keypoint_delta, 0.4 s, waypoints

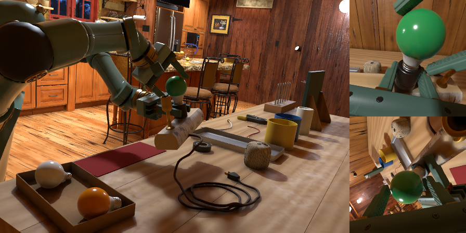R 14 124 879, 63 59 51, -52 81 -28, 74. L 40 189 878, 85 1 -53, -52 16 -84, 38. Camera 345, 2 23 97, 99 -11 0

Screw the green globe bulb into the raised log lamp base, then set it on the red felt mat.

R510481515457558515501518426 L500499501519493530480506466
